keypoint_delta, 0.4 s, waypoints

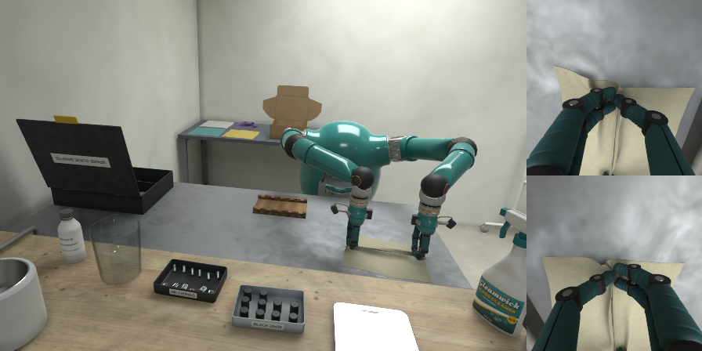R 316 601 965, 0 100 0, 22 0 98, 0, tips 0 -8 144, 12 7 145, -12 7 145. L 518 600 918, 0 100 0, -21 0 -98, 0, tips 0 7 147, 12 -6 148, -12 -4 147. Base. Camera 621, 1 36 93, 100 -3 0

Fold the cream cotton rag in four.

R500502499498500496500500505t500495501i500505501m500505501 L500503500501500499501500499t500502498i500497499m500496499
